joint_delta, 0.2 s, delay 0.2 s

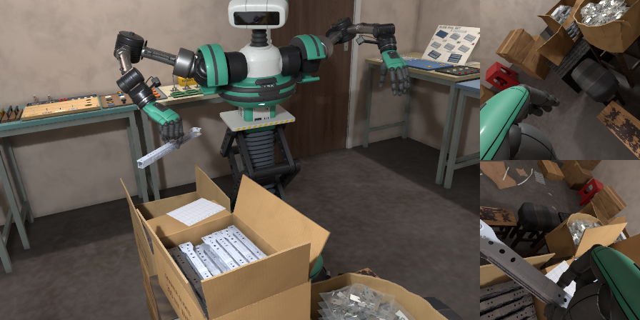R joints 35 116 -39 107 144 -56 -63, 383 -431 1058, 1 0 -100, 66 75 1, 9, tips 17 30 124, 15 64 126, 7 45 63, -10 43 57, -22 41 52. L joints 72 128 -53 134 112 -56 1, 321 398 1109, -1 0 -100, -98 17 1, 96, tips 15 12 123, 21 -106 124, 4 -106 125, -13 -107 122, -28 -104 102. Torso joints 279. Base. Camera 1525 -580 1483, -87 28 -40, 32 94 -5

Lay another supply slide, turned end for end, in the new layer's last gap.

R492491509490495496501491t503540479i509458477m500500501r500500500l501500501 L492491506496494499508500 B506498512
